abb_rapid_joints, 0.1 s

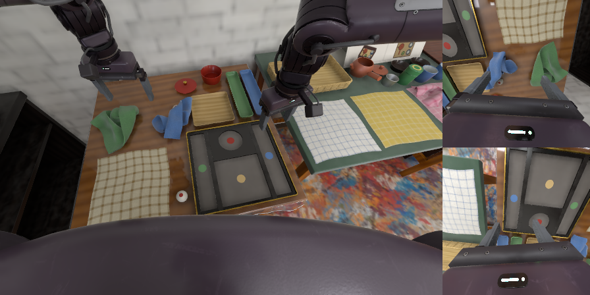R joints 129 36 -122 116 -70 22 142, 439 -154 880, 4 -2 -100, -39 92 -3, 70. L joints 133 42 -131 97 -77 29 138, 506 266 912, 0 0 -100, 0 100 0, 110. Torso joints 586. Base. Head 0 60. Camera 122 1 1279, 50 0 -87, 0 -100 0
T_ROB_R: MoveAbsJ [129.4,36.0,-122.1,116.0,-70.3,22.3,142.1], vmax, fine, tool0;
T_ROB_R: g_MoveTo 70.0;
T_ROB_L: MoveAbsJ [132.9,41.5,-131.0,97.1,-76.5,29.2,137.7], vmax, fine, tool0;
T_ROB_L: g_MoveTo 110.0;
Set_torso [585.5];
Set_base [0.0,0.0,0.0];
Set_head [0.0,59.9];

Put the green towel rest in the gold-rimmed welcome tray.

T_ROB_R: MoveAbsJ [128.9,33.7,-122.7,113.9,-69.3,21.4,133.3], vmax, fine, tool0;
T_ROB_R: g_MoveTo 30.4;
